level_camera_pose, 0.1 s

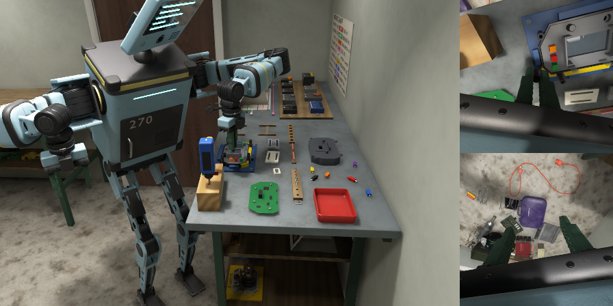R -465 506 832, 1 100 0, 88 0 47, 70. L -13 541 1150, 0 100 1, 54 -1 84, 10. Base. Camera 650, -2 44 90, 100 4 0
R384626458501600500588500547070 L497635538500600501554499584010 B500500500

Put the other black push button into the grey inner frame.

L497635538500600501554499584000 B493492547
